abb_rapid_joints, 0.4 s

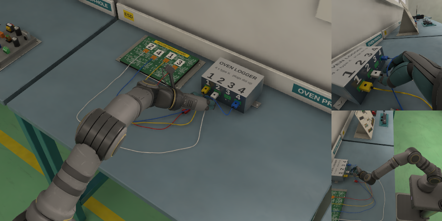R joints 9 48 29 85 76 -58 4, 684 -5 45, 82 2 -57, 3 -100 0, 5, tips 13 27 104, 13 53 105, 5 36 63. Torso joints 473. Base. Camera -32 -485 965, 49 45 -75, 64 -77 -5
MoveAbsJ [8.8,47.7,28.9,84.6,76.4,-57.8,3.8], vmax, fine, tool0;
g_MoveTo 5.3;
Set_thumb [13.1,26.7,104.2];
Set_index [12.8,52.7,104.9];
Set_middle [4.9,36.3,62.5];
Set_torso [472.8];
Set_base [0.0,0.0,0.0];

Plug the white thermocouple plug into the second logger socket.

MoveAbsJ [8.8,47.3,28.8,85.9,75.9,-57.9,4.7], vmax, fine, tool0;
g_MoveTo 0.0;
Set_thumb [12.1,30.7,104.2];
Set_index [12.8,49.7,104.9];
Set_middle [4.7,36.5,62.9];
Set_base [-0.1,0.0,0.0];
